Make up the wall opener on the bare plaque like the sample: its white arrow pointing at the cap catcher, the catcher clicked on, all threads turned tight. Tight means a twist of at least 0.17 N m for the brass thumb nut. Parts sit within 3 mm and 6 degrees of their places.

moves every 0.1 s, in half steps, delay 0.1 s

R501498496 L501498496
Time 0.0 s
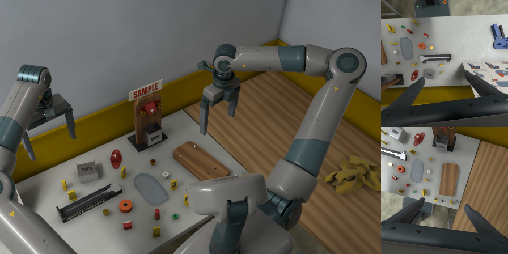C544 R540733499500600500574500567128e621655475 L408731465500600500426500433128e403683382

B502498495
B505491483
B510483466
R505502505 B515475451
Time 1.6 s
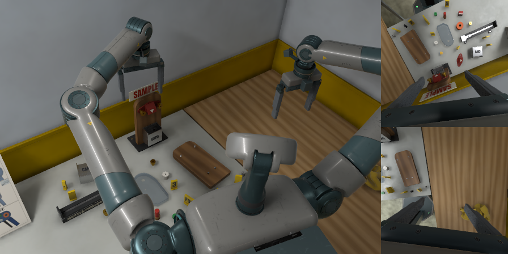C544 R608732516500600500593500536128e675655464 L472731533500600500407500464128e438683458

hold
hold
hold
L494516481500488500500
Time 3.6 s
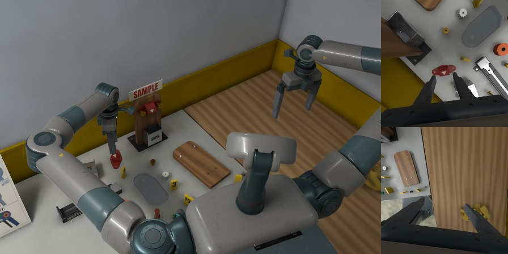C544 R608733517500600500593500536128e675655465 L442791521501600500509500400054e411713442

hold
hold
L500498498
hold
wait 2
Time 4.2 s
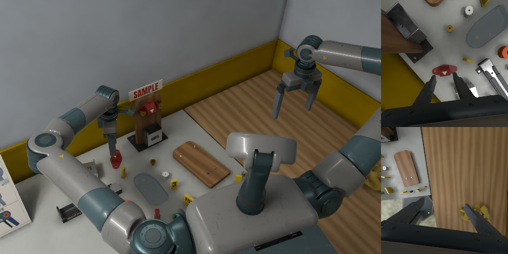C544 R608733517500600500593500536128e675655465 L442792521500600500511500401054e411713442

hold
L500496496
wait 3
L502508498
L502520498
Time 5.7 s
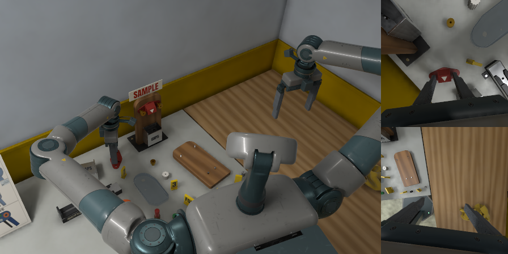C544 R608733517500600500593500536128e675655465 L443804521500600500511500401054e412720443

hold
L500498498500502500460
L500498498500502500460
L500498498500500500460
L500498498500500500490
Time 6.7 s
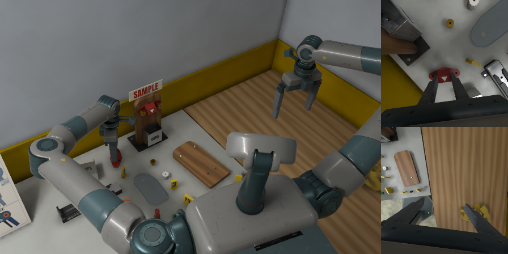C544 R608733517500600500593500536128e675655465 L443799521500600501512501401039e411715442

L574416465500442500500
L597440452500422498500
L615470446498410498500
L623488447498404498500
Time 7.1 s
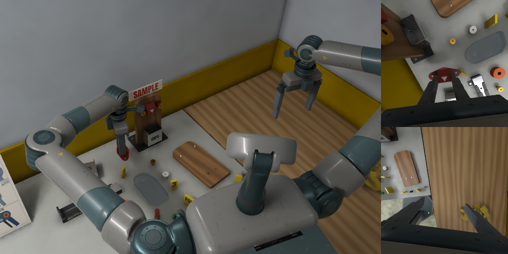C544 R608733517500600500593500536128e675655465 L456786515500600501546501411039e412708442

L628496459498402498500
L632498472500402498500e552488552
L632498495500402498500e568486563
L631498515500402498500
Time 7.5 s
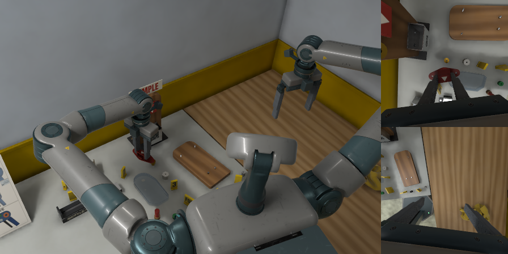C544 R608733517500600500593500536128e675655465 L481786509500600500591500458039e420705451

L625498538500402500500
L619496556500402500500
L615498569502402500500
L607502572502404500500
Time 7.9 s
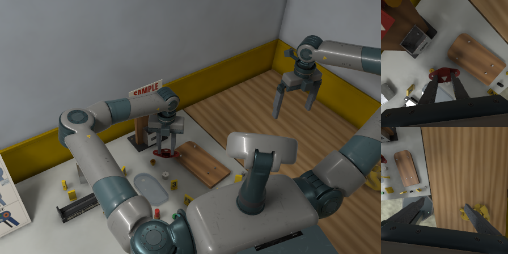C544 R608733517500600500593500536128e675655465 L503786517500600499599500517039e438704464

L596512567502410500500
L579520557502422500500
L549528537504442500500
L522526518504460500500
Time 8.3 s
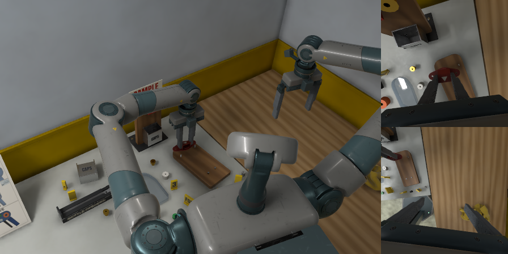C544 R609733517500600500593500536128e675655465 L517788527500600499582501558039e455707472

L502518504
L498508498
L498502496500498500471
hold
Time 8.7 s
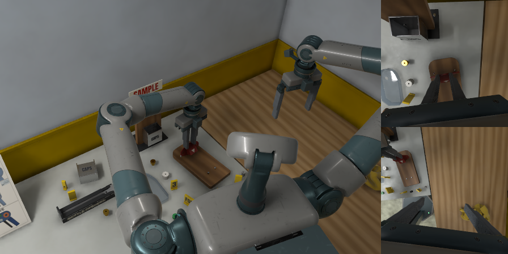C544 R608733517500600500593500536128e675655465 L519792529500600500573500568018e456709472

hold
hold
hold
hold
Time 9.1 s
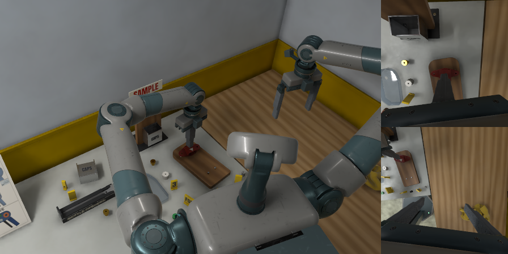C544 R608733517500600500593500536128e675655465 L519792529500600500573500568000e456709472

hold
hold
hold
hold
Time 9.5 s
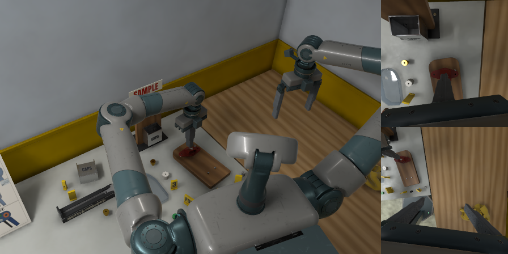C544 R608733517500600500593500536128e675655465 L519792529500600500573500568000e456709472

hold
L504498496496508504540
L507500495493516509540
L511500495491522513540
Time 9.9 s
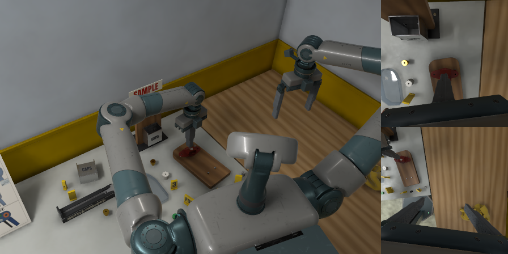C544 R608733517500600500593500536128e675655465 L519792528499600499575502566022e458709473

L511500495492522515517
L507500495493518513500
L505500493493514509500
L502508496496508504500
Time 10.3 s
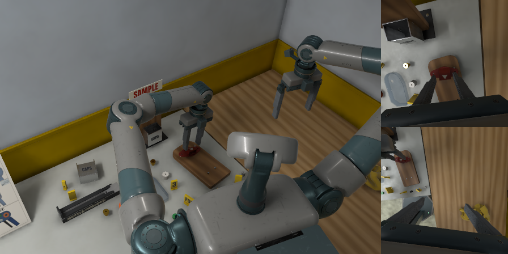C544 R609733517500600500593500536128e675655465 L521792528490599495582511556054e466708475

L497518494
L496524496
L496524496
L496520496
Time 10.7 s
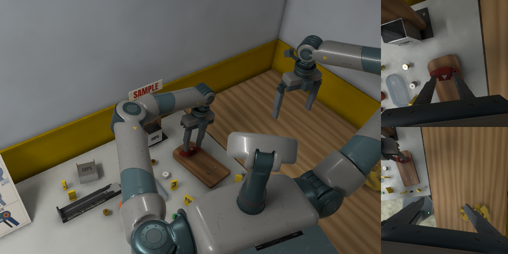C544 R608733517500600500593500536128e675655465 L521796527489599493583513554054e466711476

L498516496
hold
hold
hold
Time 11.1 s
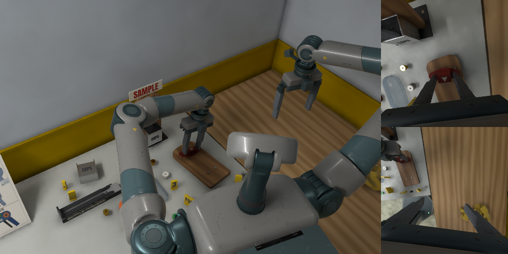C544 R608733517500600500593500536128e675655465 L520798527489599494583513554054e466712476

L498498498500500500460
L498498498500500500460
L498498496500500500460
L500498496500500500490
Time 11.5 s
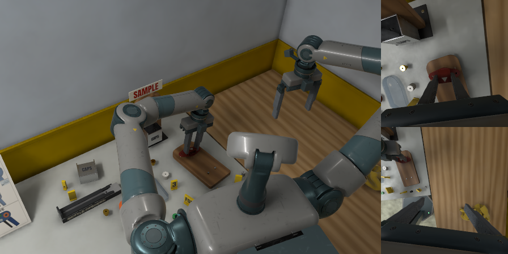C544 R608733517500600500593500536128e675655465 L520798527489599493583513554039e466712476

L500498496502500500490
L502492498503500494490
L502484500507500487500
L502476502510500483500
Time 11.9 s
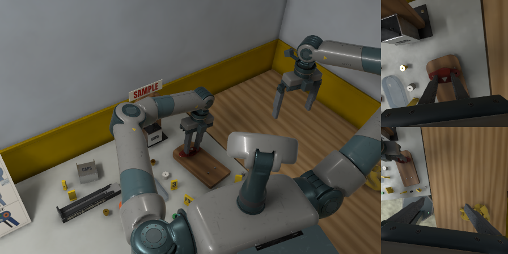C544 R608733517500600500593500536128e675655465 L521797527492600495584510554039e464712475

L500474502510498483500
L496480502509488487500
L490488503505478493500
L486494504502472498500
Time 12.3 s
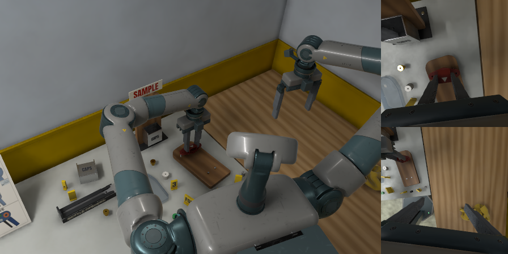C544 R608733517500600500593500536128e675655465 L520794528500600500579500561039e457711473

L486498504500474500500
L490498501
hold
hold
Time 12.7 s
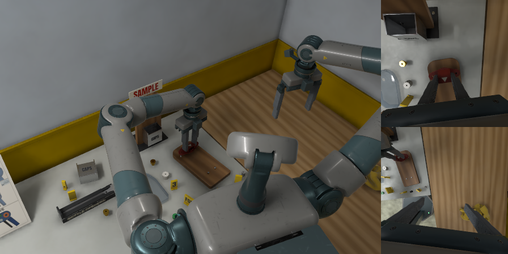C544 R608733517500600500593500536128e675655465 L519794529500600500573500568039e456710473

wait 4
L498496496
hold
hold
hold
L498502498500498498500
L498504498
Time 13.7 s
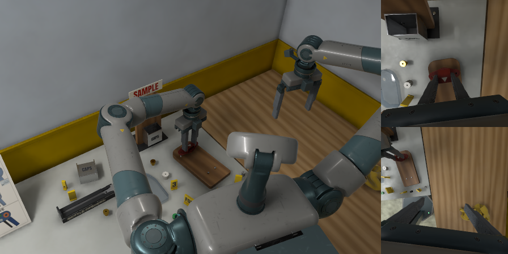C544 R608733517500600500593500536128e675655465 L518795529500600500573500568039e456710473

L500506498
L500504498
L500502498
hold
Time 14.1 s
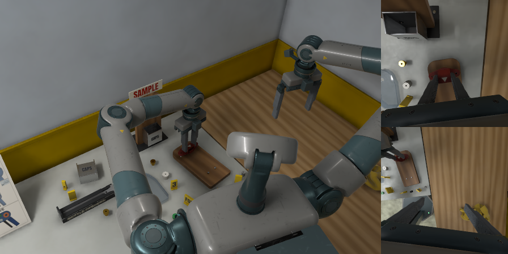C544 R608733517500600500593500536128e675655465 L518796529501600500573500569039e456711473

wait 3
L500500498500498502500
L500502498
L500504498502498502500
L500506498
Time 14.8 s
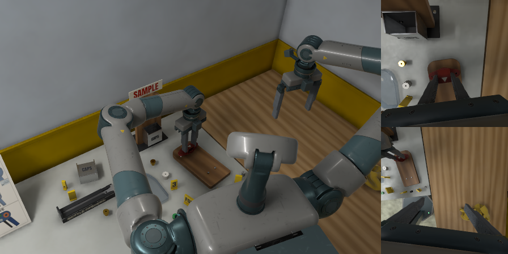C544 R608733517500600500593500536128e675655465 L518796529500600500572500569039e457712473

L500508498
L500510498
hold
hold
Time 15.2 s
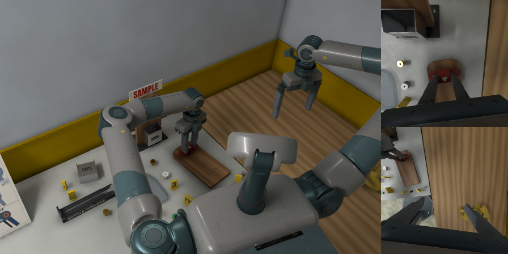C544 R608733517500600500593500536128e675655465 L518798529500600501572500569039e457713473

hold
hold
L498500496
L498506496
L498508496
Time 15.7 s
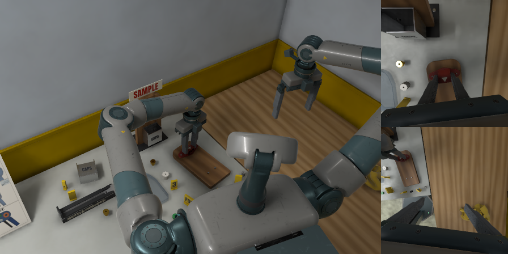C544 R608733517500600500593500536128e675655465 L518799529500600501572500569039e457713473

L500506498
hold
L500504498500498500510
hold
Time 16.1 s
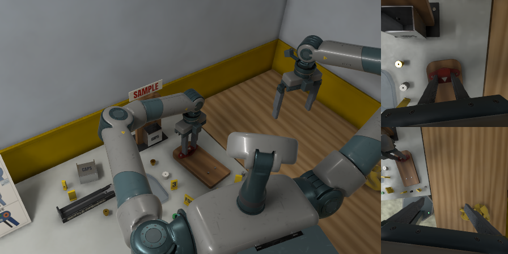C544 R608733517500600500593500536128e675655465 L518799529500600500572500569045e457714473

hold
hold
hold
hold
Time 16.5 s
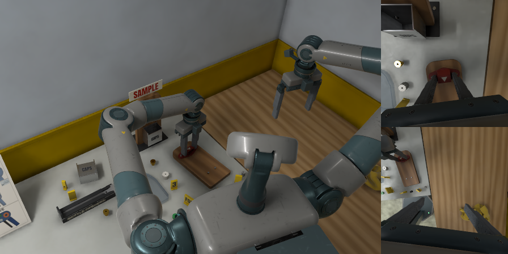C544 R608733517500600500593500536128e675655465 L519800529500600500572500570049e457714473

hold
hold
L498474498
L494450497500508498500
L466432488500540498500
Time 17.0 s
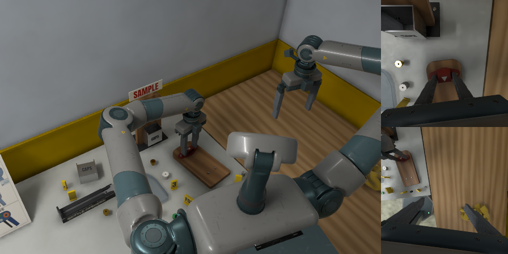C544 R608733517500600500593500536128e675655465 L518797529500600500572500569049e456712473

L433436478500576500500
L404454469500602500500
L389472465500614500507
L383488463498618500500
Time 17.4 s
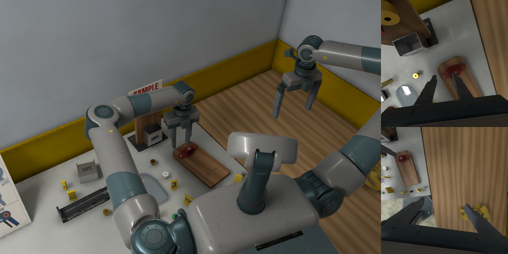C544 R608733517500600500593500536128e675655465 L502788524500600501599500514056e443708467

L381496464498618500509
L381498464498618500500
L383500461500618500508e416506439
L383498461500618500500e422504439
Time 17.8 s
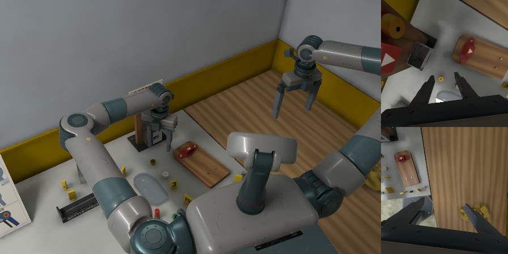C544 R608733517500600500593500536128e675655465 L481788518500600500584500445071e427709456

L381498462500618500507e426504436
L381498464500618500500e430506434
L381500464500618500508
L383498463500616500500
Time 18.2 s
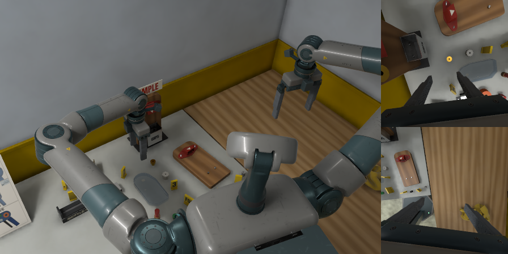C544 R608733517500600500593500536128e675655465 L463788513501600500536500407087e413709444

L385498463500614502500
L387498463500614502500
L387500463500614502500
L387500465500612500500
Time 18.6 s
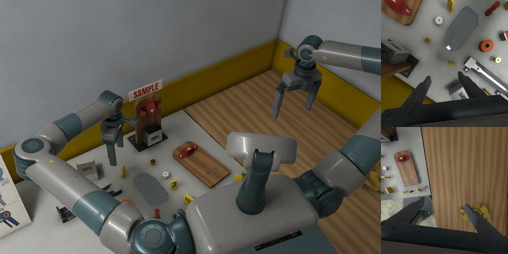C544 R608733517500600500593500536128e675655465 L443788507500600500467500405087e403711432

L387502465500612500500e463506440
L396506468500606500500e470504447
L406512471500598502500
L433520478500578502500
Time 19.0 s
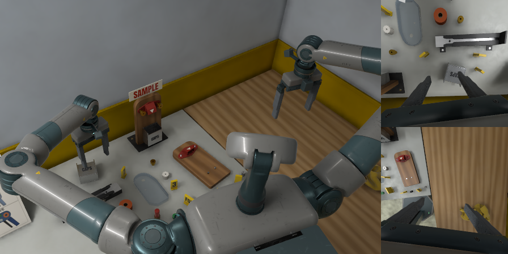C544 R608733517500600500593500536128e675655465 L424789502501600500417501445087e397712421

L462526486500554502500
L487520493500532502500
hold
hold
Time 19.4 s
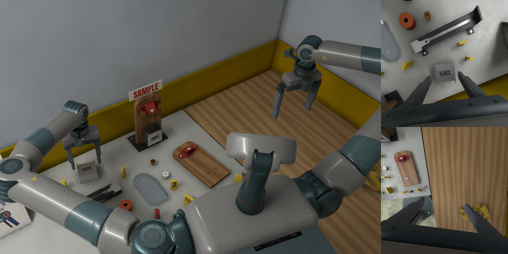C544 R608733517500600500593500536128e675655465 L419793501500600500405500468086e395714419

L502500498
hold
hold
hold
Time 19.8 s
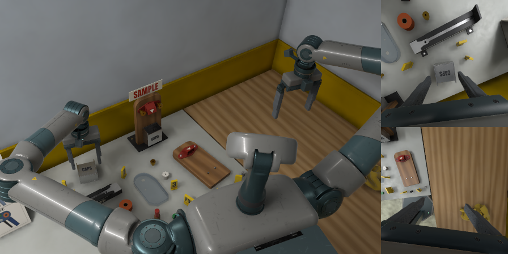C544 R608733517500600500593500536128e675655465 L419793501500600500405500468086e395714419

hold
hold
hold
L502498500
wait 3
L500510496
L499522494
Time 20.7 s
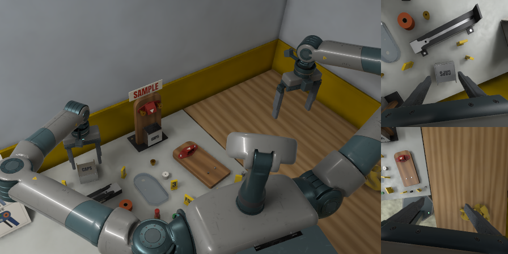C544 R608733517500600500593500536128e675655465 L419793501500600500405500468086e396715419

L499536494
L497542494500498500500
L497536494
L498524496
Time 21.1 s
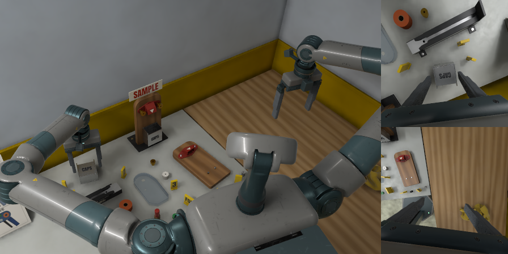C544 R608733517500600500593500536128e675655465 L419800500500600500406500467086e396718419

L500512496
hold
hold
hold
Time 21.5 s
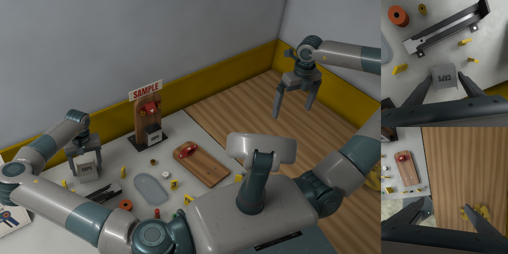C544 R608733517500600500593500536128e675655465 L419802500500600500406500467086e395719419

L500498498500500500460
L500498498500500500460
L502498500500500500460
L502498500500500500490
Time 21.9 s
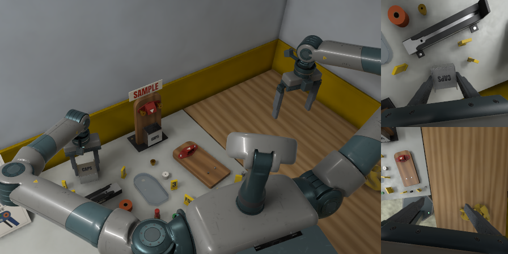C544 R608733517500600500593500536128e675655465 L419802500500600500406500467069e395719419

L502494500500500500490
L500474498500500500490
L504448498
L522418499500498500500
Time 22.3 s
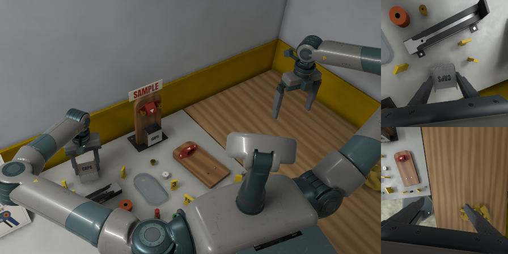C544 R608733517500600500593500536128e675655465 L419798500500600500406500467069e395717419

L548402498500496500500e508454513
L583414502500492500500e518452530
L611442503500490500500
L629474505498488498500
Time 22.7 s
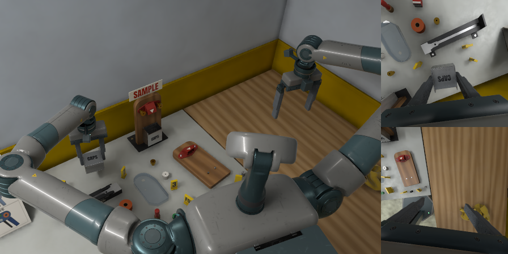C544 R608733517500600500593500536128e675655465 L434784500499600500407500462069e397710422

L635488504498488498500
L637494504500486498500
L637496504500486500500
L637496504500486498500e555492574
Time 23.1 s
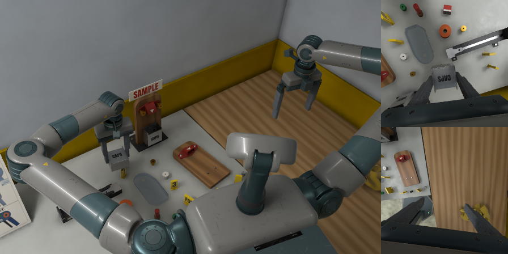C544 R608733517500600500593500536128e675655465 L455783501500600500410500455069e404708434

L637498504500488498500
L637498504500488498500
L637498504500488500500
L637498504500486500500
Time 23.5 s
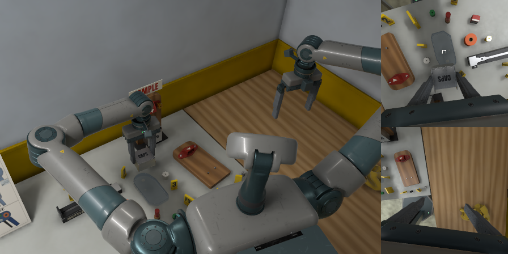C544 R608733517500600500593500536128e675655465 L479783503500600499414499449069e416707447

L637498504502488500500
L637498504502488498500e587496570
L635496504502488498500e593494568
L635496504500486498500e602494567
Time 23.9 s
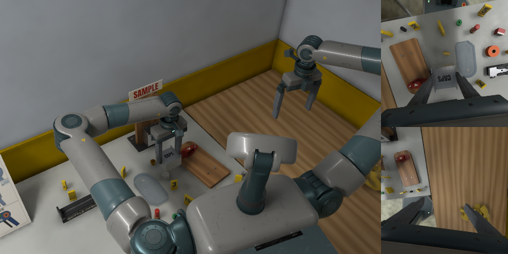C544 R608733517500600500593500536128e675654465 L504783504500600500419500442069e432706460

L635498504500486498500
L637500504500486500500
L633502504502488500500
L621510504502490500500
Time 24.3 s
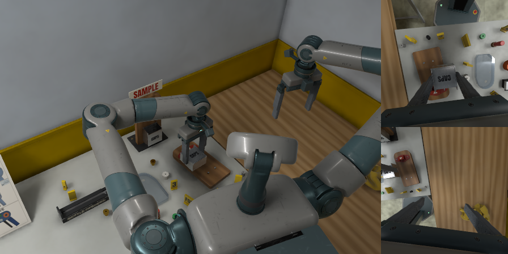C544 R608733517500600500593500536128e675655465 L528783505499600499424499435069e451706470

L601520502502490498500
L564526500
L530528498502494498500
L506520497
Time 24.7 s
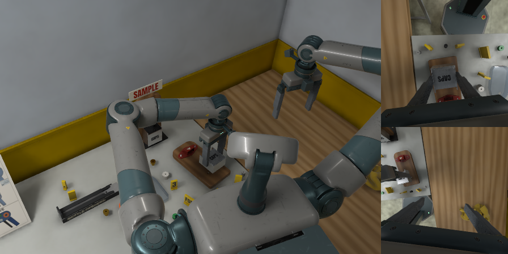C544 R608733517500600500593500536128e675655465 L542788505500600500427500431069e463709475

hold
hold
hold
L500504498
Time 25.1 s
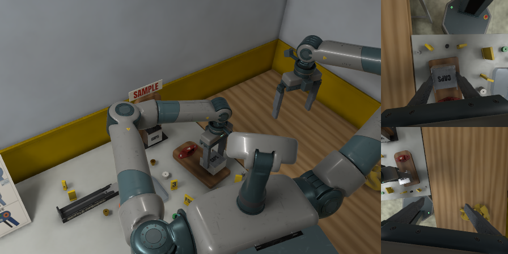C544 R608733517500600500593500536128e675655465 L542789505500600500428500431069e463710475

L500512496
L500522496
L500524496
L500522496
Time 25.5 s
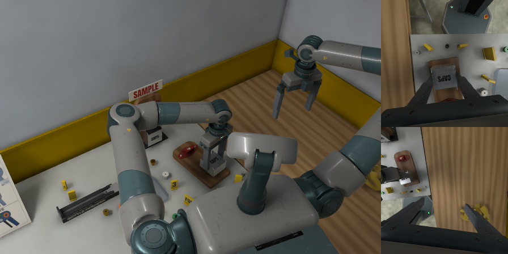C544 R608733517500600500593500536128e675655465 L542793505500600500428500431069e463712475

L498514496
hold
L498500498
hold
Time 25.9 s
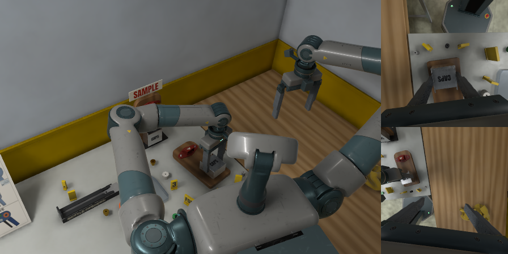C544 R608733517500600500593500536128e675655465 L541795505500600500428500431069e463713475

L500498498
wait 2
L498498496500502500500
L498500498
L496500498
L498500498
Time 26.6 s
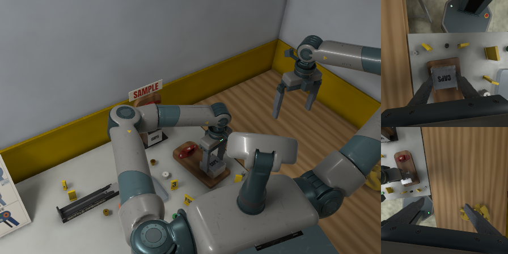C544 R608733517500600500593500536128e675655465 L541795505500600500427500432069e463714475

L498502498
L500506496
L500510496
L500512498
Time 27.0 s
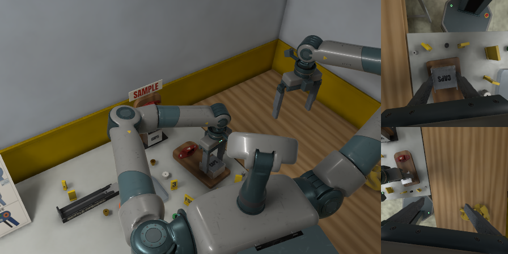C544 R608733517500600500593500536128e675655465 L541796505500600500427500432069e463715475

L500508498
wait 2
L498508498
L498512498
L498518498
